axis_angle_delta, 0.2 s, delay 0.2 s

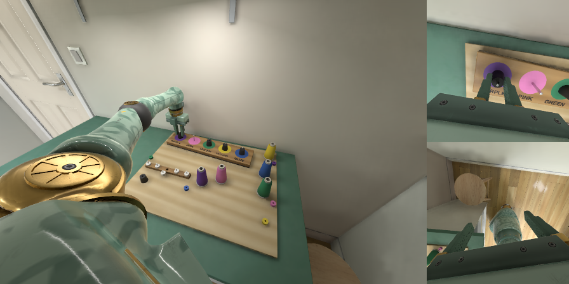R 388 -326 220, 0 0 -100, -65 -76 1, 110. L 450 686 63, 0 0 -100, 44 -90 0, 25. Base. Head 48 39. Camera 139 64 546, 52 58 -63, 74 -67 0

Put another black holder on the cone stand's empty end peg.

right position: 0.0 0.0 0.0
left position: 0.0 0.0 -0.1; gripper: 3.9
base: 0.0 0.0 0.0
head: -0.1 0.0
